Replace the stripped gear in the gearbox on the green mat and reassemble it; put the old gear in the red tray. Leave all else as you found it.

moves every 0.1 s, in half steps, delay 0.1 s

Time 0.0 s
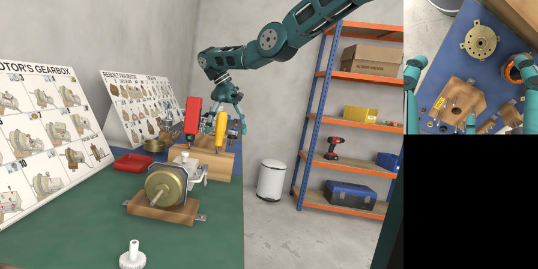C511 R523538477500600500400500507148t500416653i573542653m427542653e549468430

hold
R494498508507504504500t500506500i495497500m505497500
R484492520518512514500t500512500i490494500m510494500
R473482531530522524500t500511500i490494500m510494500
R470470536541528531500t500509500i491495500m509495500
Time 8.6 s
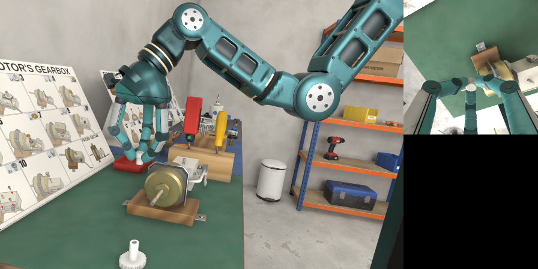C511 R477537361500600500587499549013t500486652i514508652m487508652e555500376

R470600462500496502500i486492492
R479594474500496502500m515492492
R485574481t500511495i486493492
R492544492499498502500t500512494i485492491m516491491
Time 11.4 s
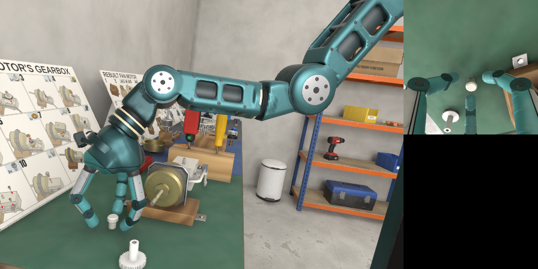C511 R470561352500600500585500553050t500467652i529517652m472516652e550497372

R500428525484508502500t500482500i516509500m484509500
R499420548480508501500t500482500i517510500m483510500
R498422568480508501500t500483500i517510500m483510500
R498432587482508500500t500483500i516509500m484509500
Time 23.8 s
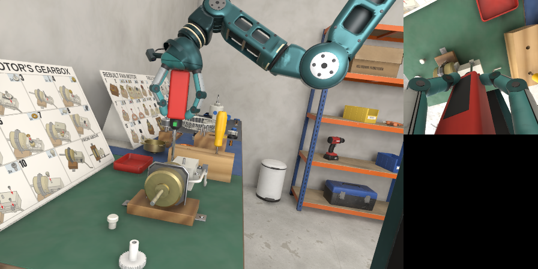C511 R490518397499600497585503553039t500472651i521512651m473516651e563484389

hold
hold
R504522501
hold
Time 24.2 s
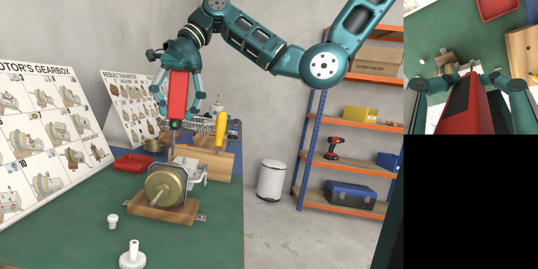C511 R489518397499600497585503553039t500471651i521512650m473516651e563484390

hold
R502522500
hold
hold
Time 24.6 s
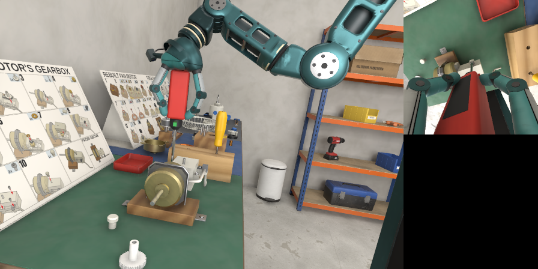C511 R490518397499600497585503553039t500471651i521512650m473516651e563484390

R504520501
hold
hold
hold
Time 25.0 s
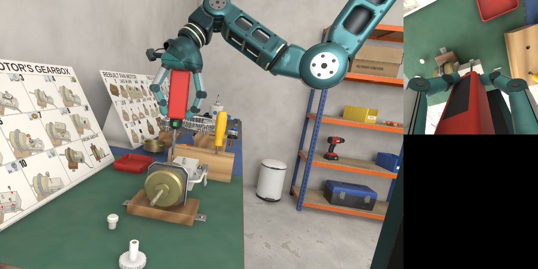C511 R490518397499600497585503553039t500471651i521512650m473516651e563484390

hold
hold
hold
R502522501
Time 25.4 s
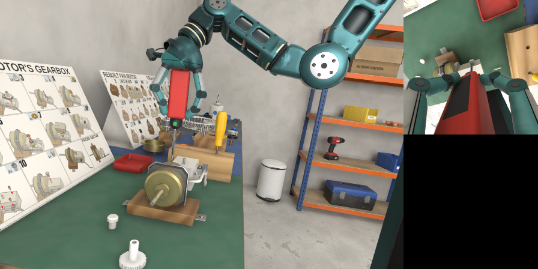C511 R490518397499600497585503553039t500471651i521512650m473516651e563484390

hold
R502522500
hold
hold
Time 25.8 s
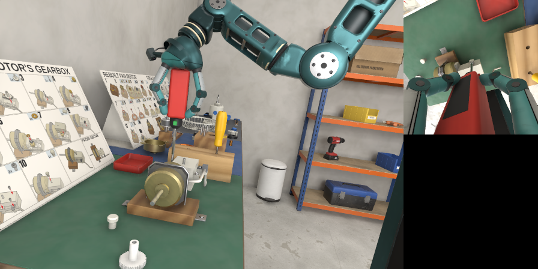C511 R490517397499600497585503553039t500471651i521512650m473516651e563484390

R502522501
hold
hold
hold
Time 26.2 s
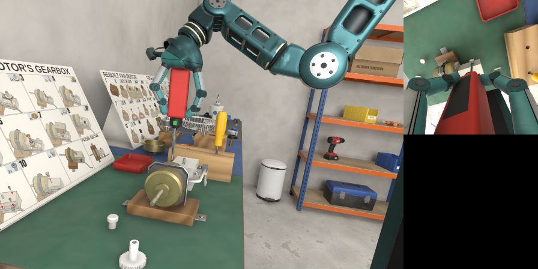C511 R490517397499600497585503553039t500471651i521512650m473516651e563484390

hold
hold
hold
hold
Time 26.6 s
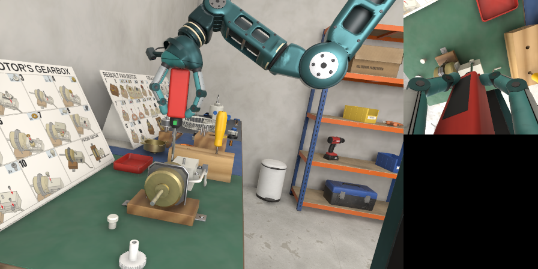C511 R490517397499600497585503553039t500471651i521512650m473516651e563484390

R504504501
R504486501
R500472500
R502460500
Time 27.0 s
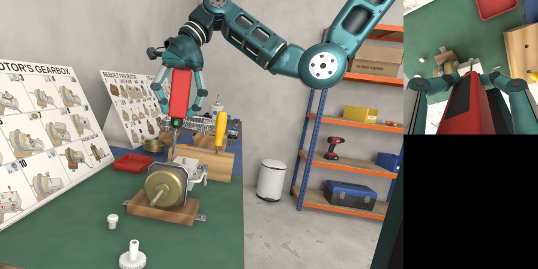C511 R490516397500600497585502553039t500471651i521512651m473516652e563485390

R518464500
R537474499
R555486499
R566494501
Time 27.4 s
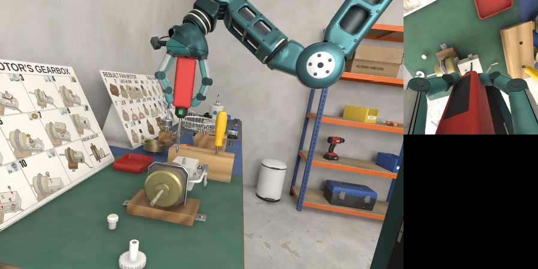C511 R493510397500600497585502553039t500471651i521512651m473516652e563484390

R564504501
R553514499
R531524499
R512528499
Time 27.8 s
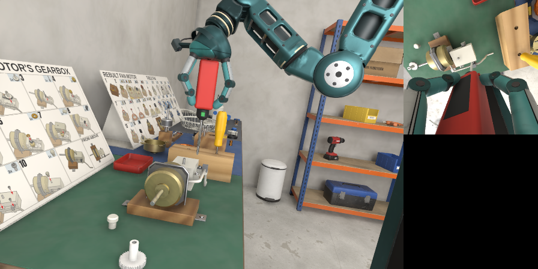C511 R506511397500600497585502553039t500471651i521512651m473516652e573488388

R500520500
hold
hold
hold
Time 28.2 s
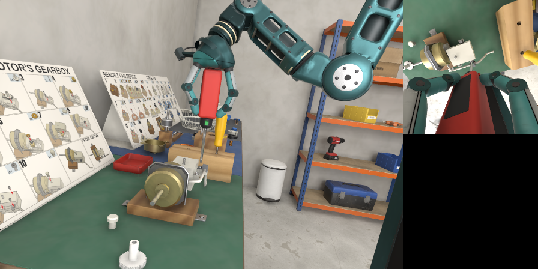C511 R507515397500600497585501553039t500471651i521512651m473516652e576489387

R502506500
R502516500
R502528500
R500530500
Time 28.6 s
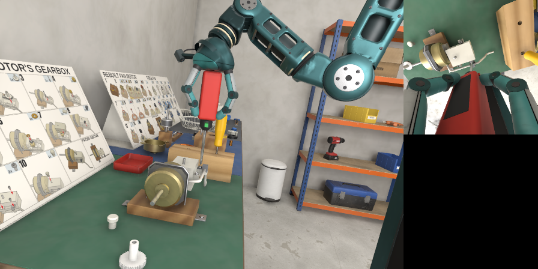C511 R507516397500600497585501553039t500471651i521512651m473516652e577489386

R502526500
hold
hold
R500524502
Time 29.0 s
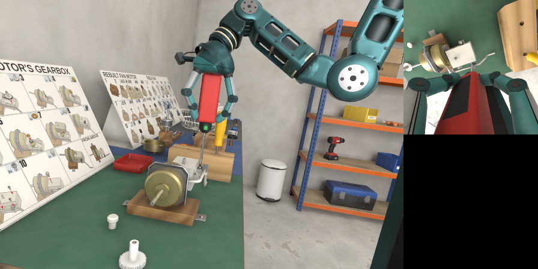C511 R507518397498600497585503553039t500471651i521512650m473516651e577489386

hold
hold
R502522500
hold
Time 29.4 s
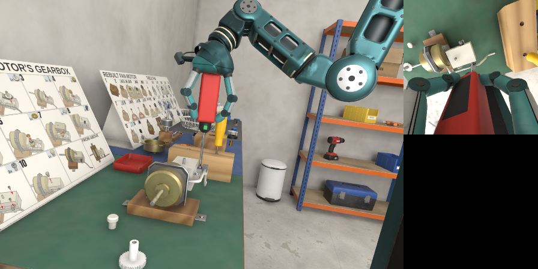C511 R507518397499600497585503553039t500471651i521512650m473516651e577489386

hold
hold
hold
hold
